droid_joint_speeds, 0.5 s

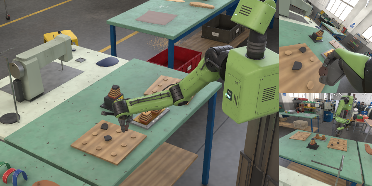R joints 5 39 83 -111 115, 341 -532 118, -7 -9 -99, -59 -80 12, 31, tips 16 22 124, 23 67 125, 6 69 125, -10 42 56. Torso joints 892. Base. Camera 993 1053 1283, -37 -79 -49, -91 42 -1

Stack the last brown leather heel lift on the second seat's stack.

[0.00, 0.00, 0.00, 0.00, 0.00, 0.83, 0.000, 0.000, 0.000, 0.000, 0.000, 0.000, 0.000, 0.000, 0.000, 0.000, 0.000, 0.000, 0.000, 0.000, 0.000, -0.465]
